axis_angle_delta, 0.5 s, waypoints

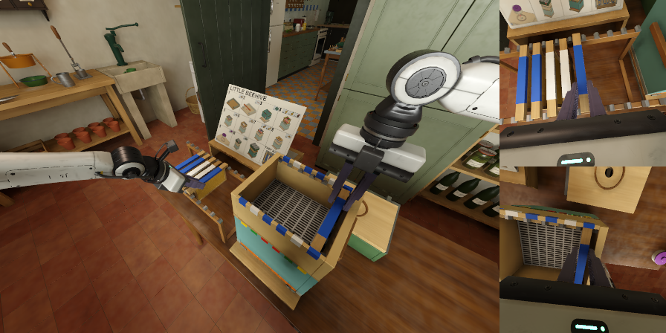R 377 -212 322, -7 6 -100, -64 -77 0, 23. L 552 189 174, 44 -37 -82, -64 -77 0, 19. Base. Camera 153 0 649, 72 0 -70, 0 -100 0

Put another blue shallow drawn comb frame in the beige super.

right position: 3.0 5.0 5.0; rotation: -0.03 -0.95 0.31 0.1; gripper: 2.9
left position: 0.0 0.0 9.0; rotation: 0.00 0.83 0.56 0.3; gripper: 0.0
